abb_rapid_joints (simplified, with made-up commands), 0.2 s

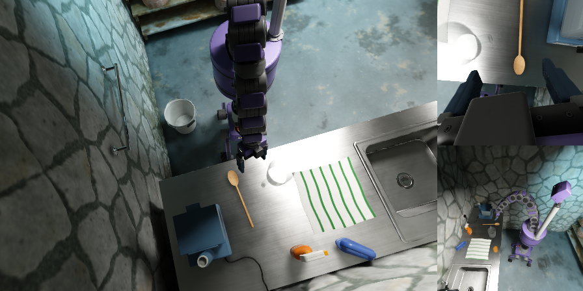R joints 3 9 4 28 -9 7 -30, 585 -41 308, 38 1 -93, 46 -87 18, 94. Torso joints 307. Base. Camera 815 -121 1212, -33 -5 -94, 8 99 -8
MoveAbsJ [3.3,9.3,3.9,27.6,-9.3,6.6,-29.6], v10, fine, tool0;
g_MoveTo 94.0;
Set_torso [306.7];
Set_base [0.0,0.0,0.0];

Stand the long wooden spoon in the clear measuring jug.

MoveAbsJ [4.0,10.4,4.3,27.2,-4.7,5.7,-22.5], v150, fine, tool0;
Set_base [-0.3,0.1,0.0];
